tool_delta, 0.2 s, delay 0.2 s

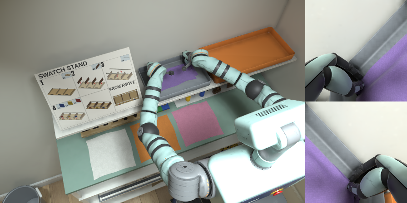R 132 1088 916, -5 99 13, -34 -14 93, 0, tips 13 34 103, 18 46 104, 4 46 104. L -48 1090 850, -5 99 13, 34 14 -93, 0, tips 12 -35 103, 17 -45 105, 4 -45 104. Base. Camera 1449, -3 85 53, 100 4 0

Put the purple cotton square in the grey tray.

R500500500500500500517t500491502i500509501m500508501 L500499500500500500519t500511502i500490501m500491501
